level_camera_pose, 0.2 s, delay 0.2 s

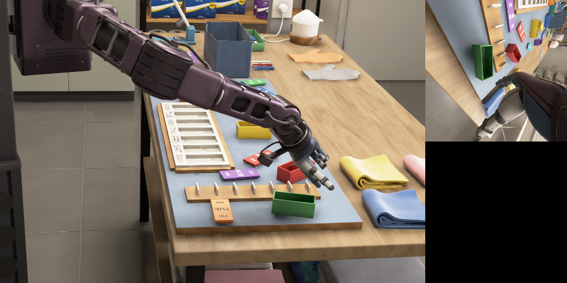R 264 657 1286, 70 67 -25, -4 38 92, 81, tips 13 -11 103, 20 89 104, 5 90 105, -8 34 56, -18 33 50. Base. Camera 773, 2 41 91, 100 -5 0
R566664572570567475496538592081t500500500i500500500m500500500r500500500l500500500 B500500500

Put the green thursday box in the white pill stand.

R557668578530594483508516598081
